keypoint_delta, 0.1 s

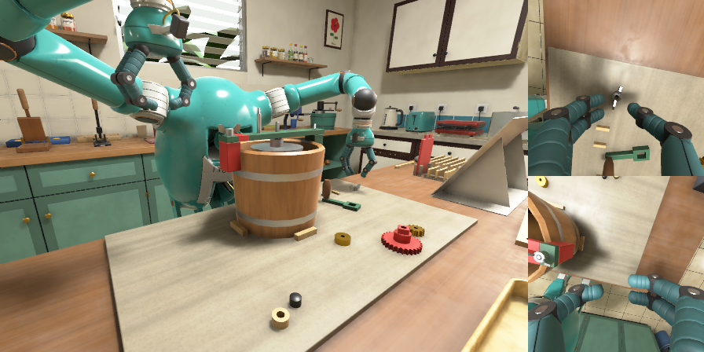R -175 9 439, -2 100 1, -60 0 -80, 29, tips 0 -24 129, 12 22 131, -12 23 131. L 318 218 816, 0 100 -1, 68 -1 -73, 31, tips 0 25 145, 12 -24 147, -12 -24 147. Base. Camera 296, 0 28 96, 100 0 0

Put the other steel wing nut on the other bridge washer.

R500500500503500504497500496t500500500i500500500m500500500 L501512498496501492501501508t500500500i500499500m500500500
